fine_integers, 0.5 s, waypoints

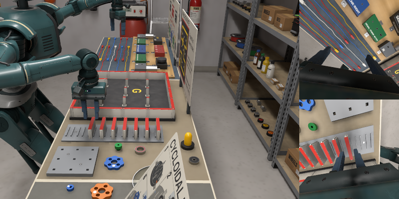R 354 -377 928, 0 1 -100, -100 0 0, 29. L 386 438 1037, 0 0 -100, 57 -82 0, 110. Base. Camera 532 -1289 1448, 3 89 -45, 100 -2 3
35354,-37745,92766,-22189,22163,34,2902,38633,43794,103747,-29932,-9464,17,11000,0,0,0

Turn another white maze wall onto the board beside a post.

35348,-38000,88651,-22200,22190,14,2902,38643,43783,103746,-29929,-9461,16,11000,-3,-4,0
